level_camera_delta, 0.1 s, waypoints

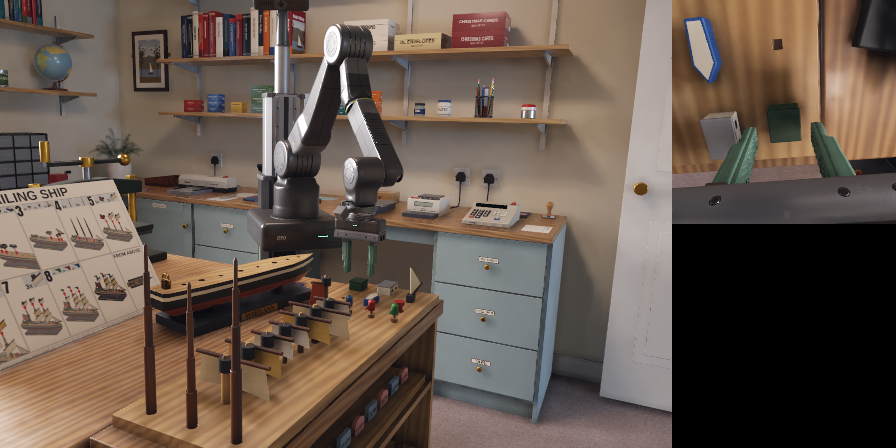R 63 336 1269, 0 100 0, -89 0 46, 50. Base. Camera 403, 0 18 98, 100 -3 0

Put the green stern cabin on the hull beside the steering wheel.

R499518500499499501500
